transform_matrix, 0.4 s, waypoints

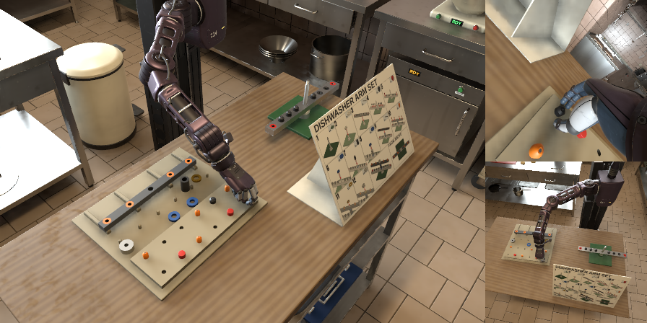R 545 -531 37, 3 0 -100, 100 -5 3, 28, tips 13 19 104, 20 60 105, 5 59 106, -8 34 56, -18 33 50. Base. Camera 938 -1228 913, -36 64 -68, 86 51 1
matrix: 0.050 0.998 0.032 0.545 0.999 -0.050 0.002 -0.531 0.004 0.032 -0.999 0.037; gripper: 0.028; thumb: 0.013 0.019 0.104; index: 0.020 0.060 0.105; middle: 0.005 0.059 0.106; ring: -0.008 0.034 0.056; little: -0.018 0.033 0.050
base: 0.000 0.000 0.000

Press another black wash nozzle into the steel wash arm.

matrix: 0.049 0.998 0.033 0.545 0.999 -0.049 0.000 -0.530 0.001 0.033 -0.999 0.035; thumb: 0.012 0.019 0.104; middle: 0.005 0.060 0.106; ring: -0.008 0.033 0.056; little: -0.018 0.033 0.049
